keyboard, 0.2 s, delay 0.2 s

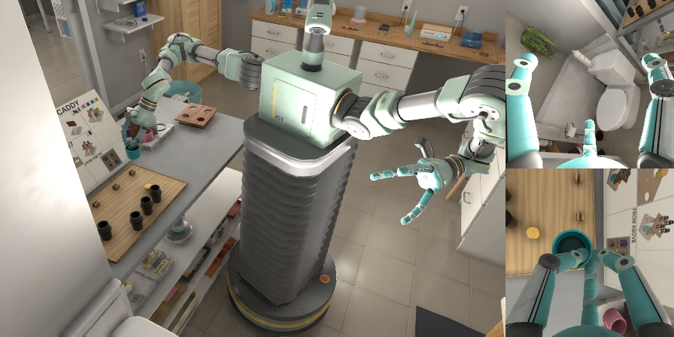R -407 751 1039, -42 83 -36, -62 2 78, 0, tips 0 -10 146, 5 3 145, -4 4 145. L 383 577 652, -93 21 -31, -25 29 93, 142, tips 0 82 147, 71 -41 147, -71 -41 147. Base. Camera 897, 3 63 78, 100 -5 0

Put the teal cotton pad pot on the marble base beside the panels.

R> d5 r10 w48 e7 l1
